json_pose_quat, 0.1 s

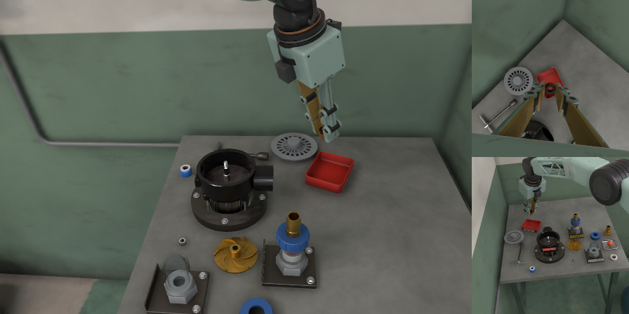R 1041 678 954, 26 18 -95, 55 -83 0, 28. Camera 941 -37 1426, -11 78 -61, 99 9 -6
{"arm": {"position": [1.041, 0.678, 0.954], "rotation": [0.048, -0.945, -0.285, -0.152], "gripper": 0.028}}

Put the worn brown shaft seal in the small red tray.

{"arm": {"position": [1.058, 0.686, 0.912], "rotation": [0.066, -0.932, -0.282, -0.217], "gripper": 0.000}}
